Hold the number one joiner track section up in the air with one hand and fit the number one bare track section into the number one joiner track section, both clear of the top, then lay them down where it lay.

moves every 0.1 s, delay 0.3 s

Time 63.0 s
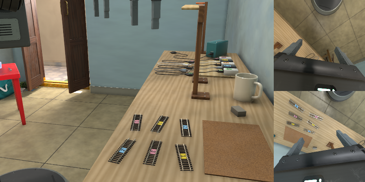C520 R506521447500600500452500588110e459431409 L461521550500600500452500588110e409431585

hold
R500503500 L500503500
R500510500e500509500 L500510500e500509500
R500517500e500518500 L500517500e500518500
R500520500e499522500 L500520500e499522500
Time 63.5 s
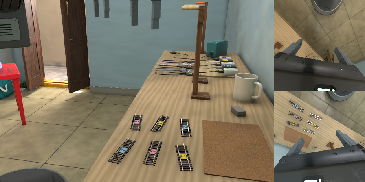C520 R506521447500600500452500588110e459432409 L461521550500600500452500588110e409431585

R500516500e499518500 L500516501e499518500
R500508500e499509501 L499509501e499509500
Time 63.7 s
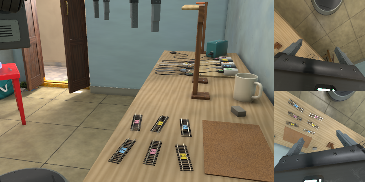C520 R506526447500600500452500588110e459435409 L461526550500600500452500588110e409434585

L499502500
hold
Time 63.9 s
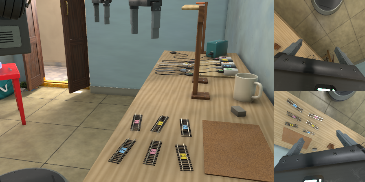C520 R506529447500600500452500588110e459439409 L461529550500600500452500588110e409439585

hold
hold
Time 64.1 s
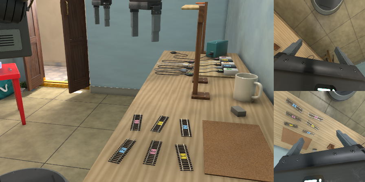C520 R506529447500600500452500588110e459440409 L461529550500600500452500588110e409439585

R500504499500499500460 L502503497498498501460
R501507498501497499460 L504505494496496502460
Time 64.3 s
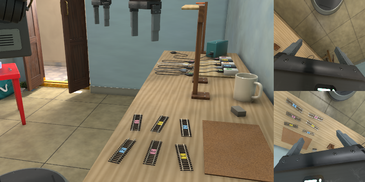C520 R506529447500600500452500588110e459440409 L461529550500600500452500588110e409439585

R502512496501495499460 L508509489493492503460
R503516494501494499460 L512512484490489504460
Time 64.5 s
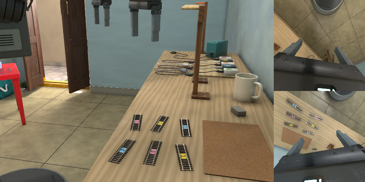C520 R506530447500600500452500588110e459440409 L461530549500600499451501587110e409440585

R503520493502493499460 L514515481488488504463
R504520493502493498460 L514515481487487505500
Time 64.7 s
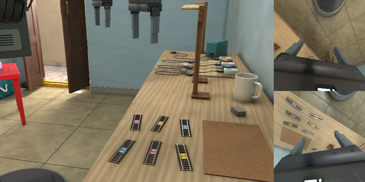C520 R506532446501600501449500586083e459441407 L463531547498600495447503585089e412442586

R504520492502492498472 L514515481487487505500
R503520492502492498500 L514514481487487505500
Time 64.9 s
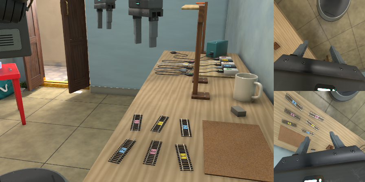C520 R508537444502600503443499582047e460444405 L467535542495598483437510577053e415448588

R503521492502492498500 L514514480487486504500
R503520492502493498500 L515514480487486504500
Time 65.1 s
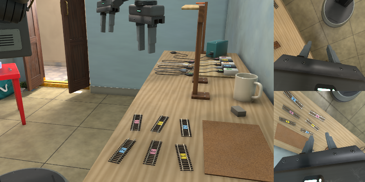C520 R508540443503600504440499580026e461447403 L469537539493597476432513572052e419454591

R503520492502493498500 L515515480487487505500
R504520493502492498500 L515514481486487505500
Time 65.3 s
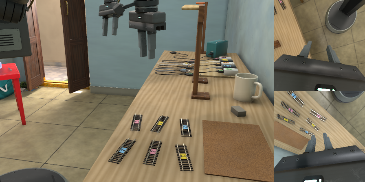C520 R509545441504600506435498576026e462450400 L472540535493594466424517563052e422460593

R504520493501492498500 L515514481487486505500
R504520493501492498500 L516513482487486504500
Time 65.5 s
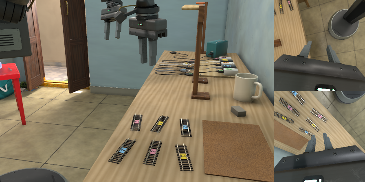C520 R510549440505600507431498573026e462453398 L475544531493590457418519554052e425467595

R503520492502492498500 L516513481487487504500
R503520492502493499500 L516513481487487505500
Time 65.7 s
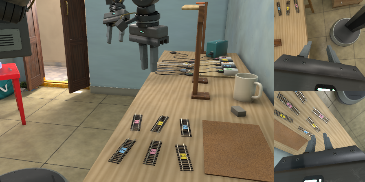C520 R511553438505599509427498568026e463456396 L478546527495585448412521543052e427474598

R503520493502493498500 L516513480487487505500
R503520492502492498500 L516513481487486505500
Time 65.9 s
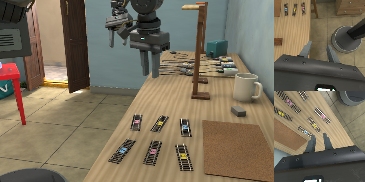C520 R511558437506599510423498564026e464460394 L482549523497580440408522532052e428482599

R503520492502492498500 L516514482487486504500
R503520493502492498500 L516513482487486504500
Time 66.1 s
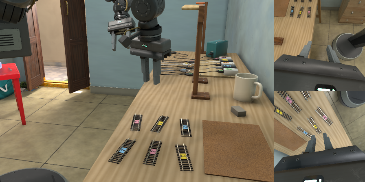C520 R512563435507599513419498559026e465463392 L486553518501572431404520519052e430489600

R503520493502492498500 L516513482487487505500
R504520492502493498500 L517513482487487505500
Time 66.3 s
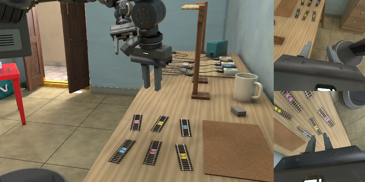C520 R513566433507599514416498555026e465466390 L489555515505567426402518510052e430497601

R503520492502493498500 L517513482487486504500
R503520493502493498500 L517512483487486504500
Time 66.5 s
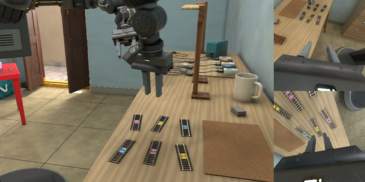C520 R513571432507598516413498550026e465469389 L492558511510561421401515499052e431505601

R503519493501492498500 L516512484487487505500
R503518493501493499500 L515512485488488504500
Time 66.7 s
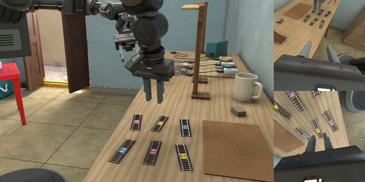C520 R514575430508598518411499545026e465473388 L496560507516553417401511488052e431512600

R502514495501495499500 L512509489491490503500
R501509497501497499500 L507506493494494502500
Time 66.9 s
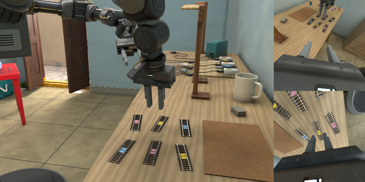C520 R515579429508598519408500540026e466476387 L500563504522546414403506478052e430520598

R500504498501498499500 L503502497497497501500
hold
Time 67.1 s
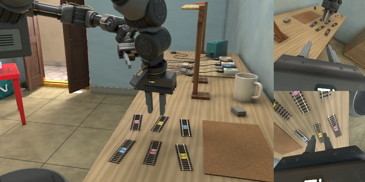C520 R516583427507598520407500536026e467478386 L502565501528541413405501470052e429526596

L500499500
hold
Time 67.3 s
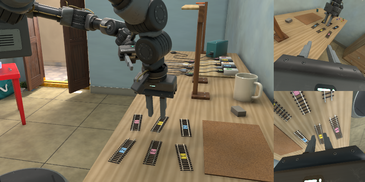C520 R516584427508597521406500535026e466479386 L503566500529539413405500468052e429528595

hold
R500503500
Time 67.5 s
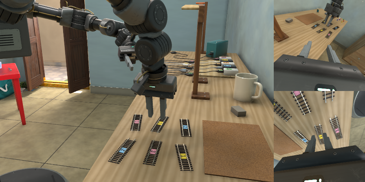C520 R516584427508597521406500535026e466479386 L503566500530539413405500468052e429528595

R500507500
R500512500
R500516499
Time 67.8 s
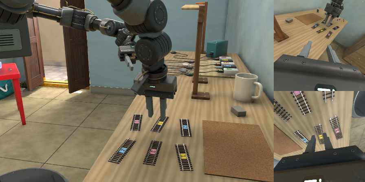C520 R516584427508597521406500535026e466479386 L503566500530539413405500468052e429528595

R500516499
R499513499
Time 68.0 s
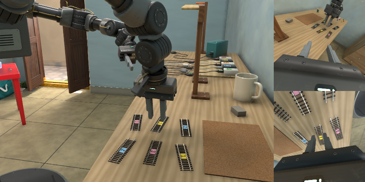C520 R516586427508597521406500534026e467480386 L503566500530539413405500468052e429528595

R499510500
R500508501
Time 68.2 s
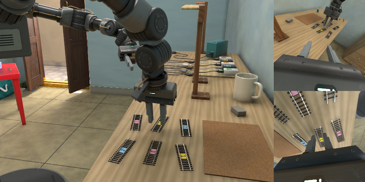C520 R516590427508597521406500535026e468482387 L503566500530539413405500468052e429528595

R500506500
R500503500
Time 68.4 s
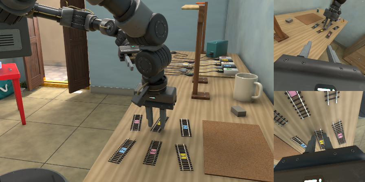C520 R516592426508597521406500535026e469483387 L503566500530539413405500468052e429528595

R500503500
hold
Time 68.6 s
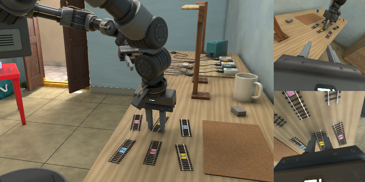C520 R516593427508597521406500535026e470484387 L503566500530539413405500468052e429528595

hold
R500503500500499500474
hold
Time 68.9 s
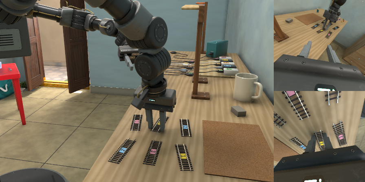C520 R516593427508597521406500535026e470484387 L503566500530539413405500468052e429528595

hold
hold
R500502499
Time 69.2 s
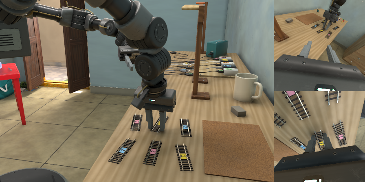C520 R516593427508597521406500534018e470484387 L503566500530539413405500468052e429528595

R500499500
R500493503
R500485508
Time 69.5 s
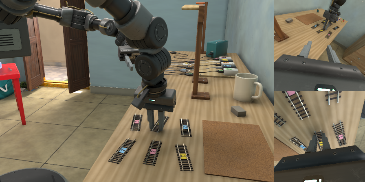C520 R516593427508597521406500534018e470484387 L503566500530539413405500468052e429528595

R498479516500498500500
R497477526500494500500
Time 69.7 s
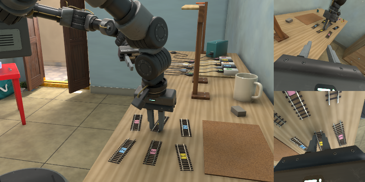C520 R516592427508597522406500534018e469483387 L503566500530539413405500468052e429528595

R498479534500489500500
R498482539500485501500
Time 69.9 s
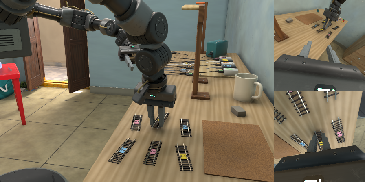C520 R515588430508597522406500533018e469481388 L503566500530539413405500468052e429528595

R497484541500482501500
R497483542500481500500
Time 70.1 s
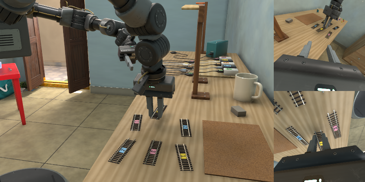C520 R515584437506597522403501526018e471477392 L503566500530539413405500468052e429528595

R496483543500481500500
R497483542500481500500
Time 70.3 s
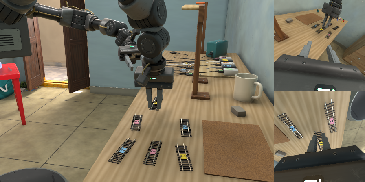C520 R515580445503597522401500513018e475473398 L503566500530539413405500468052e429528595

R497484541501481500500
R497485540501482500500
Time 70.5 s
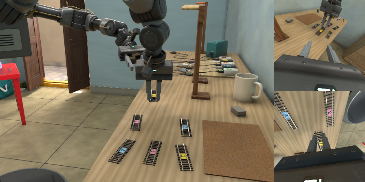C520 R514577454500598522400500499018e478469405 L503566500530539413405500468052e429528595

R497486536500485500500
R496488530500489500500
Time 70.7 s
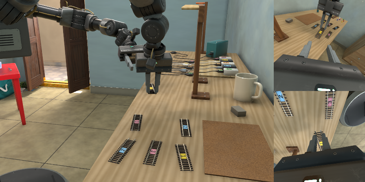C520 R513573465496597522402500482018e481466412 L503566500530539413405500468052e429528595

R496491522501493500500
R497495512
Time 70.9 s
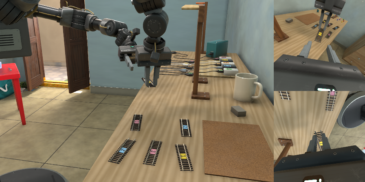C520 R512571471494598521403500474018e483463419 L503566500530539413405500468052e429528595

R499498505500499500500
hold
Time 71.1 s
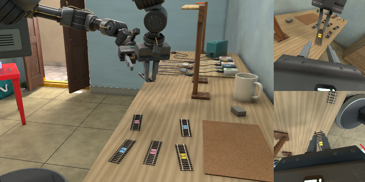C520 R512569476493597521405500469018e483461422 L503566501530539413405500468052e429528595

hold
hold
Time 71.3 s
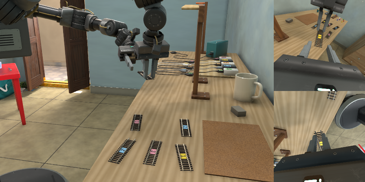C520 R511568477493597521405500468018e483461423 L503566500530539413405500468052e429528595

hold
L501502496500500500490
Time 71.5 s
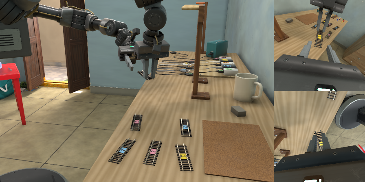C520 R511568477493597521405500468018e483461424 L503566500530539413405500468052e429528595

L503503493
L505506487499501500500
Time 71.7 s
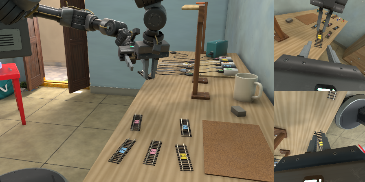C520 R511568477493597521405500468018e483461424 L503566500530539413405500468052e429528595

L507507484
L506507483
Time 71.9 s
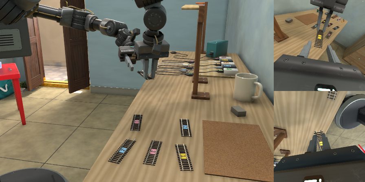C520 R511568477493597521405500468018e483461423 L504567499529539413405500468051e430528594

L505506486500501499500
L503505490
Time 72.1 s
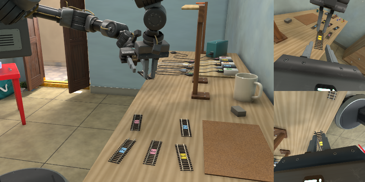C520 R511568477493597521405500468018e483461423 L505568496528538412405499469042e431529589

L502503495500500500500
L501501498
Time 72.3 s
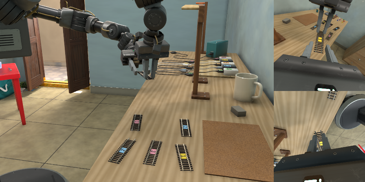C520 R511568477493597521405500468018e483461423 L506569492528538412405500470042e431529585

hold
hold
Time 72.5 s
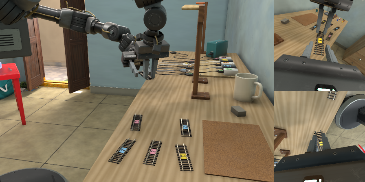C520 R511568477493597521405500468018e483461423 L507570491528538412405500470042e432529583

L499500500500500500460
L500500500500500500460
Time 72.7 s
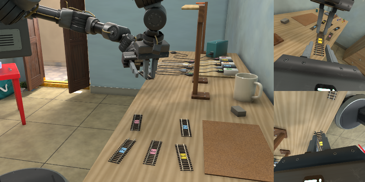C520 R511568477493597521405500468018e483461423 L507570491528538412405500470042e432529583

L500499500500500500461
hold
hold
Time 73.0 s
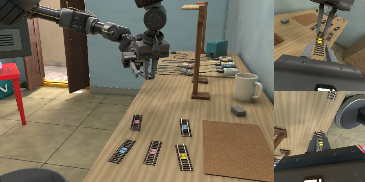C520 R511568477493597521405500468018e483461423 L507570491528538412405500470032e432529583

hold
R499500501500500500510
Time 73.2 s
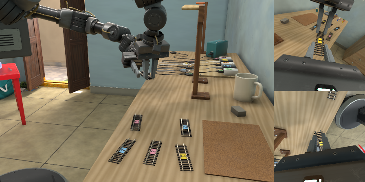C520 R511568477493597521405500468018e483461423 L507570491528538412405500470029e432529583

R499500501500500500508
L500500500
R500500500
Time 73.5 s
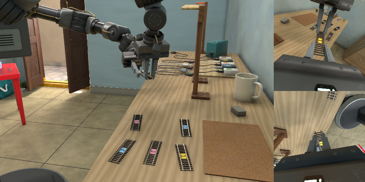C520 R511568477493597521405500468018e483461423 L507570491528538412405500470029e432529583

R500499500
R501497498
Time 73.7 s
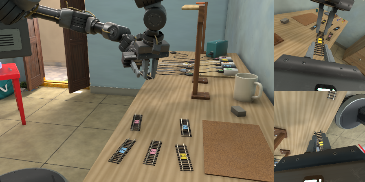C520 R511568477493597521405500468026e483461423 L507570491528538412405500469029e432529583

R502494493
R504492486
